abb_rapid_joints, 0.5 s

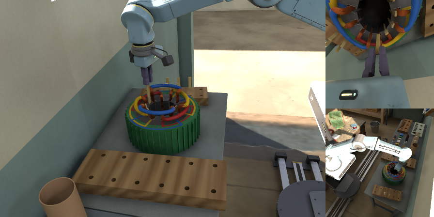R joints -15 57 -1 49 -25 88 4, 720 177 195, 0 0 -100, 26 97 0, 10. Torso joints 536. Base. Camera 471 864 561, 24 -80 -55, -97 -24 -8
MoveAbsJ [-15.4,56.6,-1.0,49.2,-24.7,87.9,3.6], vmax, fine, tool0;
g_MoveTo 9.6;
Set_torso [535.6];
Set_base [0.0,0.0,0.0];

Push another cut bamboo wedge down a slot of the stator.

MoveAbsJ [-15.2,57.6,-1.1,47.8,-24.9,88.4,3.2], vmax, fine, tool0;
g_MoveTo 0.0;
Set_base [0.0,0.1,0.0];
